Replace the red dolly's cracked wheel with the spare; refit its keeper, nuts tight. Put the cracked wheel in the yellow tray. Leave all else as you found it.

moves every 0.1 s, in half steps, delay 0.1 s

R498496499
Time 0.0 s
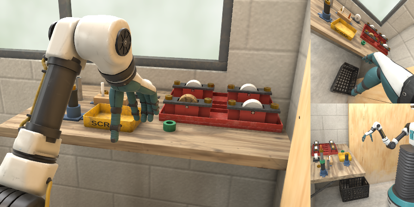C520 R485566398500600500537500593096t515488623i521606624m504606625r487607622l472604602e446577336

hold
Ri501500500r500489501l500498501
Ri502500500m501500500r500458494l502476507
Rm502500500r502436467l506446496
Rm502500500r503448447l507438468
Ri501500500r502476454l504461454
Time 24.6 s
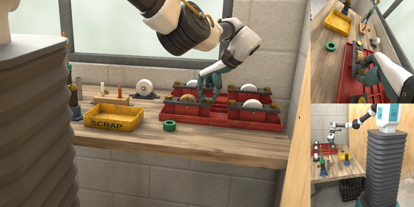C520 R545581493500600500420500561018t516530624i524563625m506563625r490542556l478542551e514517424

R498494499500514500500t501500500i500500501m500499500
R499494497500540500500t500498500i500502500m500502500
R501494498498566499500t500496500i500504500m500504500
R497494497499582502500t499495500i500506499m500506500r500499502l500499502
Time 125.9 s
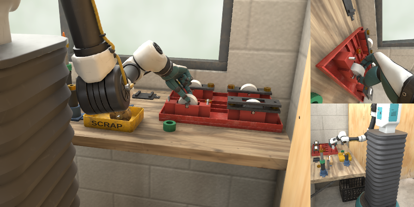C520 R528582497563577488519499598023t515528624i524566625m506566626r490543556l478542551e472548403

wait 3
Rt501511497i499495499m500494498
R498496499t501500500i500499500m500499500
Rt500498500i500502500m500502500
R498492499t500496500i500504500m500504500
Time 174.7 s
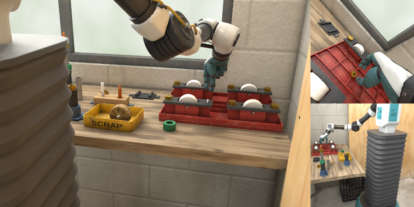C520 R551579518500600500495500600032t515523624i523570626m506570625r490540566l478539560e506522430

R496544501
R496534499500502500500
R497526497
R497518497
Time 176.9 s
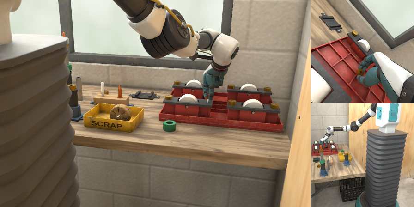C520 R550586518500600500490500600018t514528624i524562626m506562625r490540563l479539557e504521434

R489428447500428500500t502514496r500500497l500500498
R484448420500416500500t502515496i498491497m500494498r500500497l500500498
R479472403500414500500t502516496l500500498
R477490403499426502500t502515496i498490497r500501497l500501498
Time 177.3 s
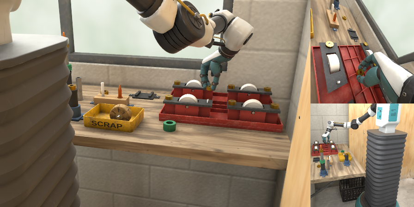C520 R549575510501600500452500588018t515529624i524562626m506562625r491540560l479539554e512517429

R479494416499444502500
R486494444499466502500
R491496471r499501499l500501499
hold
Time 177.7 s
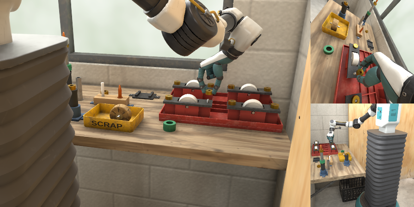C520 R546574494500600500421500561018t515529624i524561626m506562625r491541557l479540552e517516421

hold
Rr500501499l500501499
R496498499
R496504499
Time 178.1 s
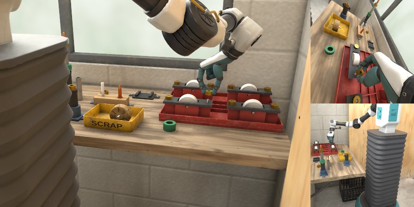C520 R545574494500600500421500561018t515529624i524561626m506562625r490542556l478541551e517516420

R496510499
R496516499
R496520501
R496518501
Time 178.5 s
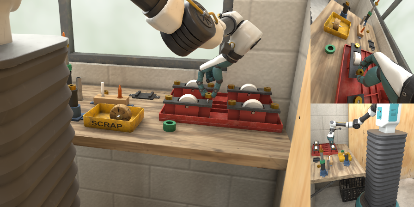C520 R545577494500600500421500561018t515529624i524561626m506562625r490542556l478542551e516517421

R496514499
R497510497
R499506497500504500500
R499500497500520500500
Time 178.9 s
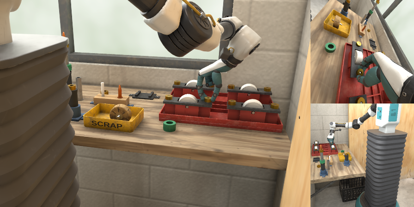C520 R545581494500600500421500561018t515529624i524561626m506561625r490542556l478542551e515517423

R499500497501542498500
R501500496501566498500
R501500496500582500500
R499500496500588500500
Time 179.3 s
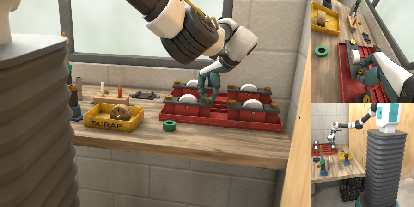C520 R545581494500600500438500578018t515529624i524561626m506561625r490542556l478542551e516520413

R499500497500588500500
R499500497500586500500
R499500497500586500500
R499500497501586498500
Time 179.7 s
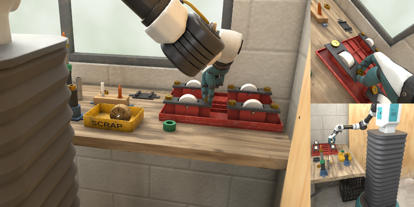C520 R545581494499600500497500600018t514529624i524561626m506562625r490542556l478542551e517522398

R499500497501590498500
R499500497501596498500
R499500497500600500500
R498500499498610499500
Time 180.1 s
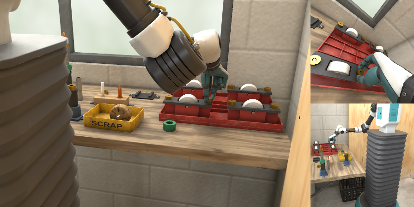C520 R545581494500600501554500584018t515529624i524561626m506562625r490542556l478542551e508530395

R498500499498614499500
R498500499498618499500
R498500499498620499500
R498500499498618499500
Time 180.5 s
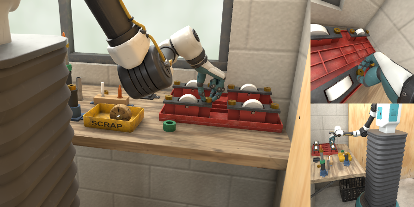C520 R545581494499600501597501525018t514529624i524561626m506561625r490542556l478542551e494539409

R498500499498620499500
R498500499498618499500
R498500499498614499500t504516496m500495498r500501500
R496500499498602499500
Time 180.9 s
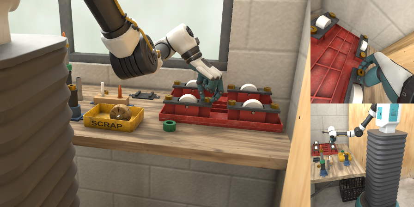C520 R545581494499600501586501450018t513528624i524560626m506562625r490542556l478542551e486535431

R496498499498582499500
R496498499498548499500
Rt506516496
hold
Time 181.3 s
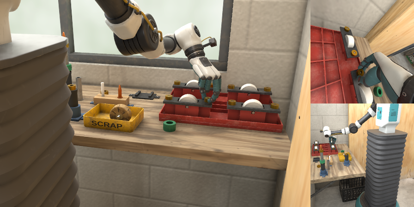C520 R545581493500600500555500417018t513529624i524561626m506562625r490543556l478542551e487524447

hold
R498498499500496500500t504511497i499494498m500496499
R498498499500488500500t500503499i500498499m500499499
R498496499502464501500t499499500i500501500m500501500
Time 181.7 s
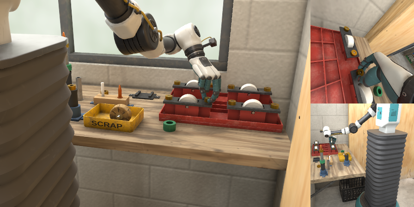C520 R545581493500600500556500417018t514529624i524561626m506562625r490543556l478542551e487523448

R498496499502436501500t499496500i500503500m500504500
R498496499500410500500t499494500i499506500m500505500
R499494497500398500500t500493500i499509499m500507500r500499502l500499501
R499494497501390498500t501498500i499506499m500505500r500498506l500498505
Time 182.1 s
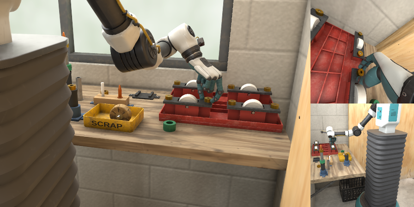C520 R545581494500600500587500450027t513524624i524566626m506567625r490543556l478542551e486532437

R499494497503390499500m500502500r500498505l500498504
R497496497500390500500t501502500r500497505l501499506
R499496497500388500500i500499500r500498503
R498498499500388500500r500499503l501500504
